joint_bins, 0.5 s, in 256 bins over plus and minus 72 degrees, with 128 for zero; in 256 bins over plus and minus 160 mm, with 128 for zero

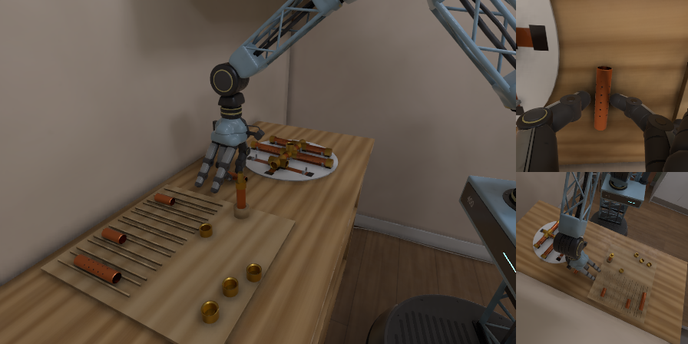R joints 11 40 5 89 -4 51 -80, 792 -92 26, 0 1 -100, 26 97 1, 28, tips 0 -29 175, 30 124 158, 0 22 177, -30 120 161. Torso joints 327. Base. Camera 498 631 437, 25 -85 -47, -96 -29 1

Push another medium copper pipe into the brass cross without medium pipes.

128 128 128 128 129 127 128 40 128 129 129 128 132 125 128 131 131 128 131 126 128 128 128 128
